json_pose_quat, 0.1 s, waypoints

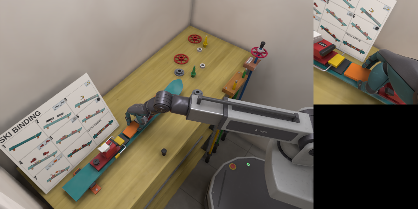R 748 143 72, 9 25 -96, 95 -30 1, 41, tips 15 15 122, 24 69 122, 6 75 123, -8 29 64, -17 31 57. Base. Camera 434 688 1019, 21 -58 -79, -94 -35 0
{"arm": {"position": [0.748, 0.143, 0.072], "rotation": [0.076, -0.800, -0.585, -0.109], "gripper": 0.041, "thumb": [0.015, 0.015, 0.122], "index": [0.024, 0.069, 0.122], "middle": [0.006, 0.075, 0.123], "ring": [-0.008, 0.029, 0.064], "little": [-0.017, 0.031, 0.057]}, "base": [0.000, 0.000, 0.000]}

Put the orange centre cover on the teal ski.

{"arm": {"position": [0.748, 0.142, 0.069], "rotation": [0.100, -0.788, -0.584, -0.170], "gripper": 0.027, "thumb": [0.014, 0.022, 0.121], "index": [0.024, 0.070, 0.122], "middle": [0.006, 0.067, 0.121], "little": [-0.016, 0.031, 0.058]}, "base": [0.000, -0.001, 0.000]}
